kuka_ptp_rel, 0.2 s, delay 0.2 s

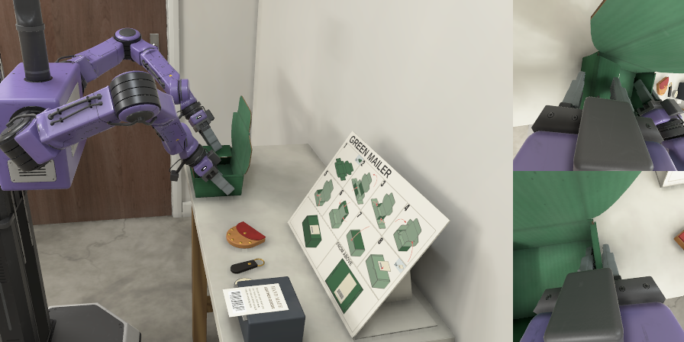R joints 123 19 46 116 -105 -68 124, 544 -84 909, 69 -7 -72, 3 -99 13, 18. L joints 114 54 60 122 -97 -48 100, 527 112 949, 52 -38 -77, 3 -89 46, 50. Torso joints 713. Base. Camera 383 -1321 1606, 17 87 -46, 98 -17 6

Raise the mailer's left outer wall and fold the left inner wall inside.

R: GRIP(15.3)
L: PTP_REL {A1 0.36, A2 -5.39, A3 -1.80, A4 -0.16, A5 -3.33, A6 -7.58, A7 6.48}
L: GRIP(37.6)
